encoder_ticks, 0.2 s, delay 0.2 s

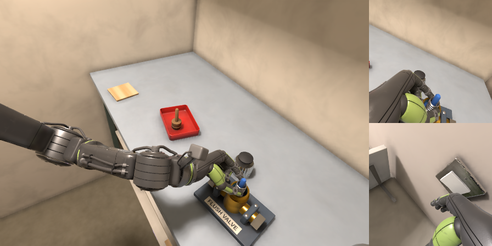R joints 29 7 -4 123 -13 -59 91, 589 -227 1211, 90 42 -7, 43 -87 25, 96, tips 15 -12 123, 21 106 124, 4 106 125, -13 107 122, -28 104 102. L joints 27 11 -50 103 -18 -68 118, 552 -17 921, 55 -62 -56, -75 -66 1, 10, tips 15 -28 124, 15 -62 126, 7 -44 65, -10 -41 58, -22 -41 53. Torso joints 447. Camera 290 -188 1359, 37 64 -67, 89 -46 6
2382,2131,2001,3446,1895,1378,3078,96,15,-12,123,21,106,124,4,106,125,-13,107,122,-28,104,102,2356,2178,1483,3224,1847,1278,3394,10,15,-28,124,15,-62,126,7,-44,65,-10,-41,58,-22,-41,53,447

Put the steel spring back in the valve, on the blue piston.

2382,2130,2001,3446,1895,1378,3078,96,15,-12,123,21,106,124,4,106,125,-13,107,122,-28,104,102,2354,2178,1483,3218,1845,1284,3397,0,17,-35,123,16,-56,124,7,-45,65,-10,-42,57,-22,-42,52,447
